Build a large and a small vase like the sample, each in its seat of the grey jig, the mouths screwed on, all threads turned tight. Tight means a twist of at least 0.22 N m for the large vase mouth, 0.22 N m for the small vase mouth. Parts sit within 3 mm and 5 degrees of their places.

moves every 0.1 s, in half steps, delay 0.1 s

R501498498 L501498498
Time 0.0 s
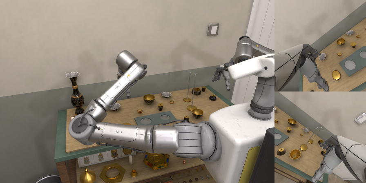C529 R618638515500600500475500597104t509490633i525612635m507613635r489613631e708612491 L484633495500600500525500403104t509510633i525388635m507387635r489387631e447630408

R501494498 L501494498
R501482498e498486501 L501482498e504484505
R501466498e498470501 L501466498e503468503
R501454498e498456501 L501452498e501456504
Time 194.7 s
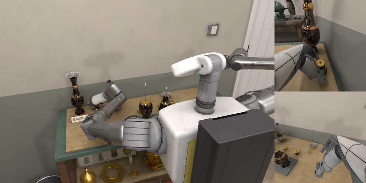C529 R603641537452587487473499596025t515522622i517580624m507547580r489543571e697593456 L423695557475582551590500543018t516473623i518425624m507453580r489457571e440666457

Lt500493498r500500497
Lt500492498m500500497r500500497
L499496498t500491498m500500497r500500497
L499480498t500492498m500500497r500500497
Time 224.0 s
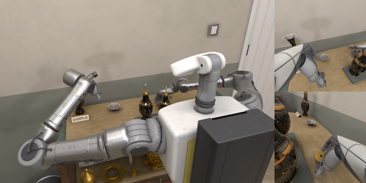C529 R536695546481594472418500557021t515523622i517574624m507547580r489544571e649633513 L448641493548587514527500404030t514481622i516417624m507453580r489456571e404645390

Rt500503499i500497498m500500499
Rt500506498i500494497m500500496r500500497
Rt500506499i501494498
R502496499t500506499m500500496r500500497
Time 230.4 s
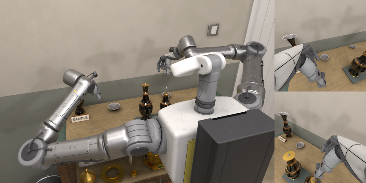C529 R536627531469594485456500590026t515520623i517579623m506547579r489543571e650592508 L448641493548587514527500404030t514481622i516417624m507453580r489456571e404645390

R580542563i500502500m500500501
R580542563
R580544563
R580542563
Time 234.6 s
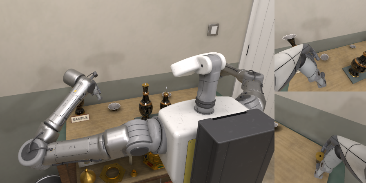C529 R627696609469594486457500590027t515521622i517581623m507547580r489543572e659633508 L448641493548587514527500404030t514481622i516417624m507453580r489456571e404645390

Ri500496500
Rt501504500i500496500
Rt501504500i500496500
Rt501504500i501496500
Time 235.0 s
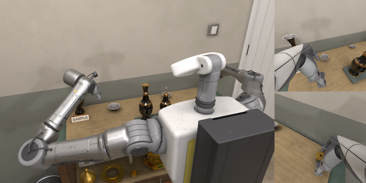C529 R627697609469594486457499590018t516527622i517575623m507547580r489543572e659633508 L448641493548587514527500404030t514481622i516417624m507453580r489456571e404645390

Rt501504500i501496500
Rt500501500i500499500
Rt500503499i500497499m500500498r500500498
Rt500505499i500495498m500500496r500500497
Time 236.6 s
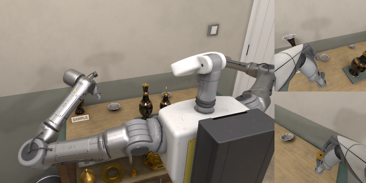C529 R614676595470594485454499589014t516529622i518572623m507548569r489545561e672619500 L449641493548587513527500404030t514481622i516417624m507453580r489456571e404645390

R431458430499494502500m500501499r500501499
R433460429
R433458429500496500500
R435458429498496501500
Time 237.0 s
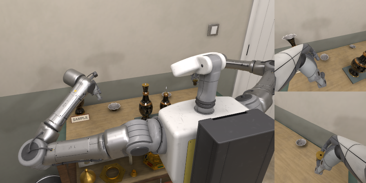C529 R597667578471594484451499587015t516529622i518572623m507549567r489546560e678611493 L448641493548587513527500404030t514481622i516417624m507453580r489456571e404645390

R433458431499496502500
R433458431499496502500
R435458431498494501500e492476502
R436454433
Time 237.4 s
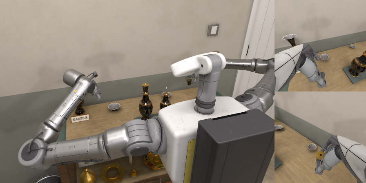C529 R583658563471594483449500586015t516529622i518572623m507549567r489546560e679606492 L448641493548587513527500404030t514481622i516417624m507453580r489456571e404645390

R436452433500496500500
R436452433500496500500
R436452433499494502500
R436452433
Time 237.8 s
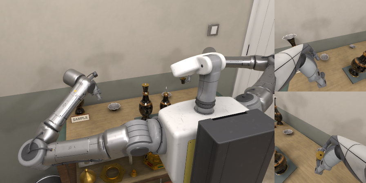C529 R570649551471594483447499585015t516529622i518572623m507549567r489546560e677603493 L448641493548587513527500404030t514481622i516417624m507453580r489456571e404645390

R438452432500496500500
R436452433500496500500
R436452433498496501500e461476525
R436454433498494501500e457474526
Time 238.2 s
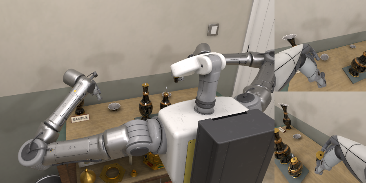C529 R556639536472594482445499583015t516529622i518572623m507549567r489546560e672600497 L448641493548587513527500404030t514481622i516417624m507453580r489456571e404645390

R438460434e456478527
R446474440500496500500e457486526
R455492448e459492524
R470512467
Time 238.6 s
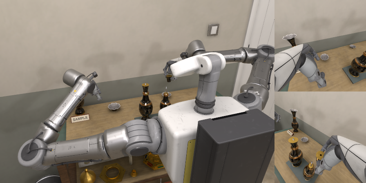C529 R543632523472594481442500582015t516529622i518572623m507549567r489546560e663595502 L448641493548587514527500404030t514481622i516417624m507453580r489456571e404645390

R488524485501498502500
R501518496
R503506497
hold
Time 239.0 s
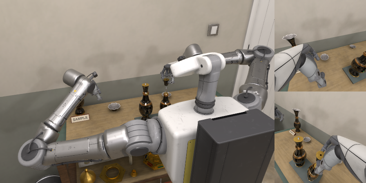C529 R540636520472594481442499581015t516529622i518572623m507549567r489546560e659596505 L448641493548587513527500404030t514481622i516417624m507453580r489456571e404645390

R501498498
hold
hold
R504498501
R506498500
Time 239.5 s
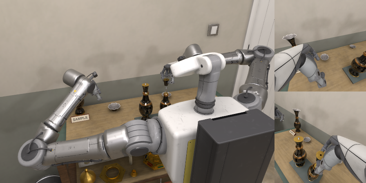C529 R540636520472594481442499581015t516529622i518572623m507549567r489546560e659597505 L448641493548587514527500404030t514481622i516417624m507453580r489456571e404645390

hold
hold
hold
R503508497
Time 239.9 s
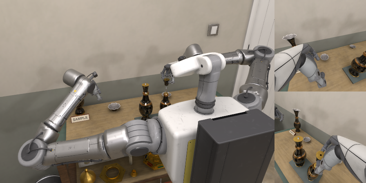C529 R541636520472594481442499581015t516529622i518572623m507549567r489546560e660597504 L448641493548587514527500404030t514481622i516417624m507453580r489456571e404645390

R503516497
R503518497
R504516499
R502510499
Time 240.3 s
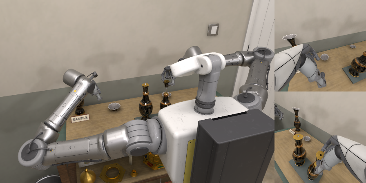C529 R541639520472594481442499581015t516529622i518572623m507549567r489546560e660598505 L448641493548587514527500404030t514481622i516417624m507453580r489456571e404645390

hold
hold
hold
R503520497
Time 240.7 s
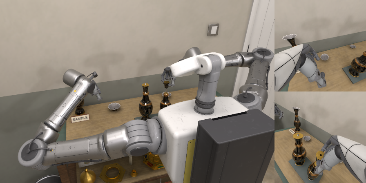C529 R541640520472594481442499581015t516529622i518572623m507549567r489546560e660599505 L448641493548587514527500404030t514481622i516417624m507453580r489456571e404645390

R503542497
R502542499
R502530499t500504499i500496499
R503516497t500501500i500499500
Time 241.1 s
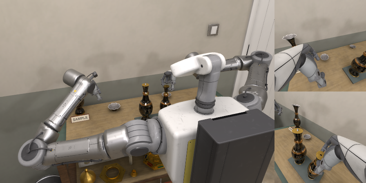C529 R541648520472594481442499581015t516529622i518572623m507549567r489546560e660604506 L448641493548587514527500404030t514481622i516417624m507453580r489456571e404645390

R503506497t500499500i500501500
hold
Rt500499500i500501500
Rt500499500
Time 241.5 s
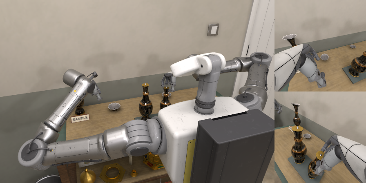C529 R541649520472594481442499581017t516528622i518574623m507549567r489546560e660606506 L448641493548587514527500404030t514481622i516417624m507453580r489456571e404645390

Rt500497500i500503500
Rt499493500i499506500m500499504r500499503
Rt499493500i499506500m500498507r500498506
Rm500498508r500498508
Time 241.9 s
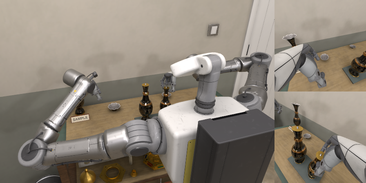C529 R541649520472594481442499581023t515523622i517578623m507548569r489546562e660606506 L448641493548587514527500404030t514481622i516417624m507453580r489456571e404645390

Ri500502500m500499508r500498507
R502496499r500499505
R507480502m500501504
R514460506
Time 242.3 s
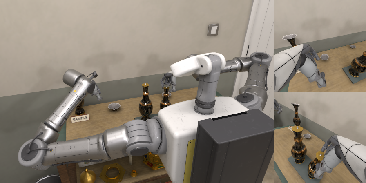C529 R541649520472594481442499581027t515520622i517581624m507547579r489543570e660605506 L448641493548587514527500404030t514481622i516417624m507453580r489456571e404645390

R517446508
R519440509
R517448510e508462483
R512462507e503472489
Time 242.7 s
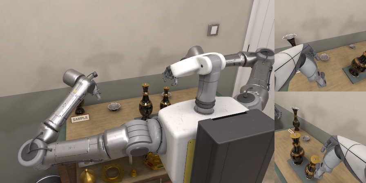C529 R544638522472594481442499581028t515520622i517581624m507547580r489543571e663599503 L448641493548587514527500404030t514481622i516417624m507453580r489456571e404645390

R507480502
hold
R502498499
hold
hold
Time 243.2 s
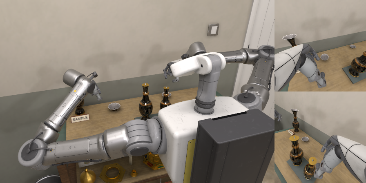C529 R545634523472594481442499581028t515520622i517581624m507547580r489543571e664595501 L448641493548587514527500404030t514481622i516417624m507453580r489456571e404645390

Rt499498503i499504504
Rt498490509i499514510
Rt495479511i499524511
Rt495476508i500524506
Rt497481502i501512501
Ri501506499
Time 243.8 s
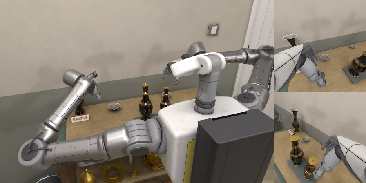C529 R545634523472594481442499581061t510500634i515606635m507547580r489543571e664595501 L448641493548587514527500404030t514481622i516417624m507453580r489456571e404645390

Rt500496499
hold
R502500501t500501500i500495501
R504510513501496498500t501505500i500491501
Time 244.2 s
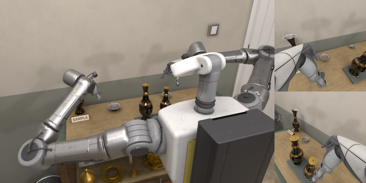C529 R545634523472594481442499581073t509490633i516612634m507547580r489543571e664595501 L448641493548587514527500404030t514481622i516417624m507453580r489456571e404645390

R505524532503492495500t501508501
R506538550505488495500t501505500i500495500
R505546565507486494500t501505500i500496500
R508552575509484493500t501504500
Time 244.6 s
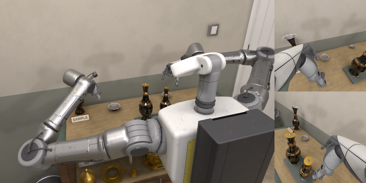C529 R546639530476595481437500578061t510497634i516603635m507547580r489543571e663598503 L448641493548587514527500404030t514481622i516417624m507453580r489456571e404645390

R509552578511482493500t500502500i500498500
R510552582511482493500t500506501i500493501m500500498r500500499
R508548583511482493500t500501500i500498500m500499500r500500501
R509548585512484492500t500501500i500501500e470524521
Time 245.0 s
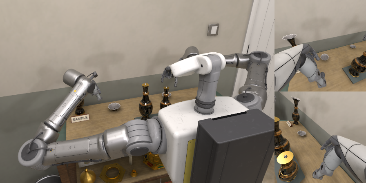C529 R548652550485598484426499567053t511503634i516597636m507547579r489543570e657606508 L448641493548587514527500404030t514481622i516417624m507453580r489456571e404645390

R509546585512484492500m500500501r500500501e463522523
R509544585512482492500e459526524
R509544587511482493500e453532525
R509546585511484493500e451534524
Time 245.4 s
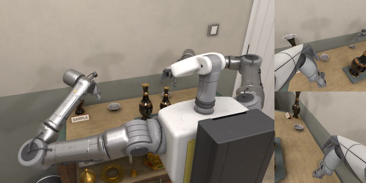C529 R549661566491599490418499558054t511503634i516599636m507547580r489543572e651610512 L448641493548587514527500404030t514481622i516417624m507453580r489456571e404645390

R507550579512484492500e448536523
R507554564512484492500e451536520
R505558548511486495500e459536516
R504554528507490496500
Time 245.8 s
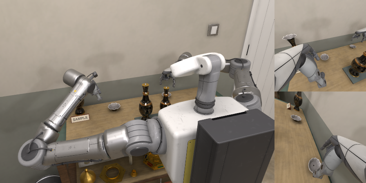C529 R551673584498600496411500547054t511503634i516599636m507547580r489543572e641617517 L448641493548587514527500404030t514481622i516417624m507453580r489456571e404645390

R503544512505492496500
R502524501
hold
R501498498502500499500
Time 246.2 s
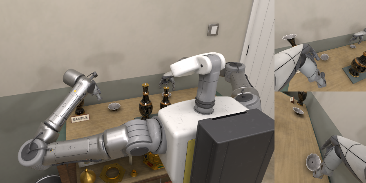C529 R551683588500600499409501541054t511503634i516599636m507547580r489543572e637623518 L448641493548587514527500404030t514481622i516417624m507453580r489456571e404645390

hold
R501502498
R501518498
R501538498
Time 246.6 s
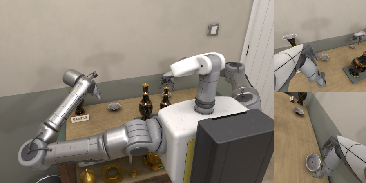C529 R551683588500600500409500541054t511503634i516599636m507547580r489543572e637624518 L448641493548587514527500404030t514481622i516417624m507453580r489456571e404645390

R504548499
R502548499
R501538498
R501526498i500499500
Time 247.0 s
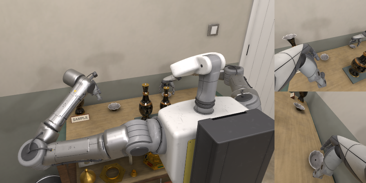C529 R551692588500600500409501541054t511503634i516599636m507547580r489543572e636628518 L448641493548587514527500404030t514481622i516417624m507453580r489456571e404645390

R501512498t501504500i500496500
R501504498
Ri500496500
Rt501504500i500496500
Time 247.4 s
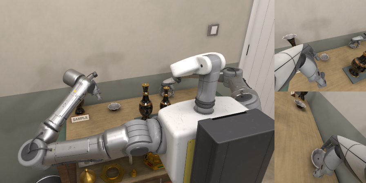C529 R551696588500600500409501541048t511506634i516595636m507547580r489543572e636630518 L448641493548587514527500404030t514481622i516417624m507453580r489456571e404645390

Ri500496500
Rt501504500i500496500
Rt501504500i500496500
Ri500496500
Rt501503500i500496500
Rt499500500i500498500
Rt500505500i500495500m500500499r500500498
Rt500510499i501490499m500500496r500500497
Rt500511499i501490499r500500497
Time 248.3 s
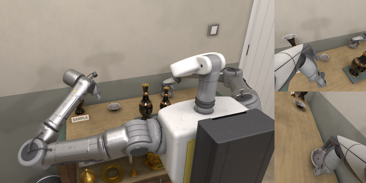C529 R551696588500600500409501541041t512511634i516588636m507547580r489543571e636630518 L448641493548587514527500404030t514481622i516417624m507453580r489456571e404645390

Rt501512499i501489499m500500497r500500497
R501490498t500512499i500489499m500500497r500500497
R501472498t500512499m500500497r500500497
R502450493500494500500t500512499m500500497r500500497e502474499
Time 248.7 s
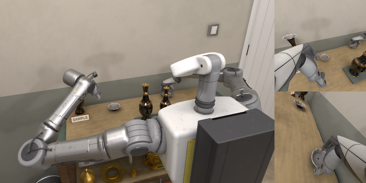C529 R551695588500600500409501541037t512513634i516586635m507547575r489543566e636629518 L448641493548587514527500404030t514481622i516417624m507453580r489456571e404645390

R502432483500484500500t500511499m500500497r500501497e501464502
R497420466500476500500t500511499m500500497r500501497
R494418448500472500500t500511499i501489499m500500497r500501497
R490418434498468501500t500512499m500500497r500501498
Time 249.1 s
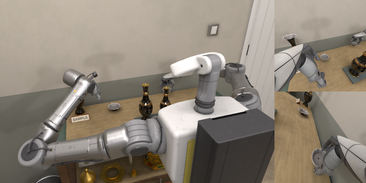C529 R551683585500600500405500531037t512513634i516586635m507547571r489544563e638623518 L448641493548587514527500404030t514481622i516417624m507453580r489456571e404645390

R492422425498468501500t500512499m500501498
R491424422498468501500t500511499m500501498r500502499
R491426422498468501500t500511499e507466496
R489426422498468499500t500511499e503464495
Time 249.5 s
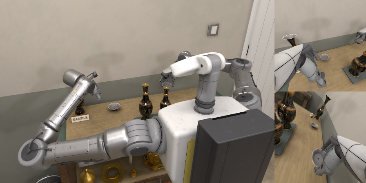C529 R549666570500600501400500509038t512513634i516586635m507548568r489545561e643616516 L448641493548587513527500404030t514481622i516417624m507453580r489456571e404645390

R489426422498468499500t500512499e499468496
R490426420498466501500t500512499e499470496
R490428420498466501500t500512499
R490428420498468499500t500512499
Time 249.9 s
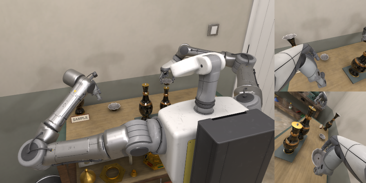C529 R546651553500600501401500485038t512513634i516586635m507548568r489547560e645608514 L448641493548587513527500404030t514481622i516417624m507453580r489456571e404645390

R490430418496468499500t500512499
R489432416496468501500t500512499
R489438414498468501500t499512499e484474500
R489458416498470499500t499512499e482476501
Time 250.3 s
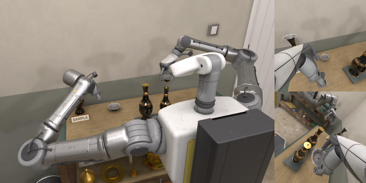C529 R544636536500600501408500462038t512513634i516586635m507548568r489547560e644602514 L448641493548587513527500404030t514481622i516417624m507453580r489456571e404645390

R489486424498474499500t499512499
R493512446498480501500t499512499
R499528473498484501500t499512499
R502526491t499512499
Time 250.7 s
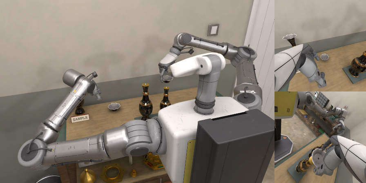C529 R541632521500600501417501445038t512513634i516586635m507548568r489547560e642600514 L448641493548587514527500404030t514481622i516417624m507453580r489456571e404645390

R501512498498496501500t499512499
Rt499512499
Rt499512499
R503498497t499512499
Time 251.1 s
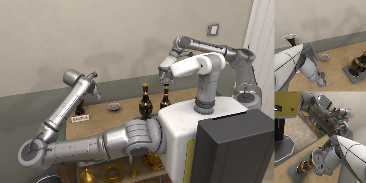C529 R541636520500600500419500441038t512513634i516586635m507548568r489547560e642602514 L448641493548587514527500404030t514481622i516417624m507453580r489456571e404645390

R503502497t499512499
R501512498t499512499
R502518499t499512499
R502516499t499512499
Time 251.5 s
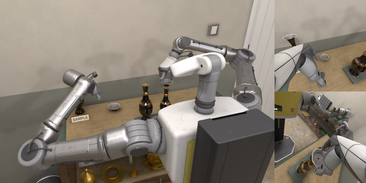C529 R541637519500600500419500441038t512513634i516586635m507548568r489547560e642603515 L448641493548587514527500404030t514481622i516417624m507453580r489456571e404645390

R501508498t499512499
R503502497t499512499
R503500497t499511499
Rt499512499
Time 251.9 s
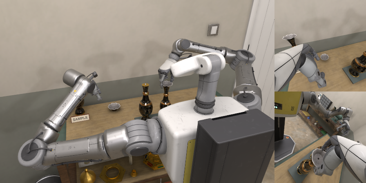C529 R541639520500600500419500441038t512513634i516586635m507548568r489547560e642604515 L448641493548587514527500404030t514481622i516417624m507453580r489456571e404645390

Rt499512499
Rt499506500i500495500
R502496499t500499500i500499500
Ri500501500
hold
Rt500499500i500501500
hold
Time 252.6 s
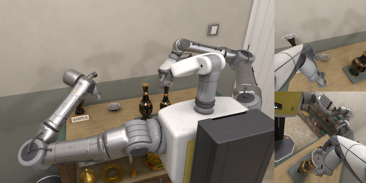C529 R541639520500600500419500441042t512510634i516588635m507548568r489547560e642604515 L448641493548587514527500404030t514481622i516417624m507453580r489456571e404645390

Rt499495500i500505500m500500501
Rt498491500i500511500m500499506r500498505
Ri500512500m500498508r500497507
Ri500507500m500498508r500497507
Rt500499500i500501500m500500506r500499506
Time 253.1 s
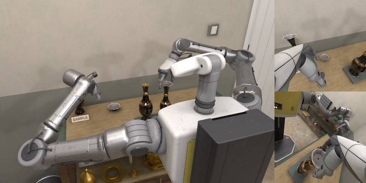C529 R541639520500600500419500441055t511502634i516600635m507546575r489544567e642604515 L448641493548587514527500404030t514481622i516417624m507453580r489456571e404645390

Rt500501500m500501504 Li500499501m500500501
Rm500501503 Lt499505506i501492507m499499513
Rr500500501 Lt496515511i503481511m498485537
Lt495524510i506476509m499461550
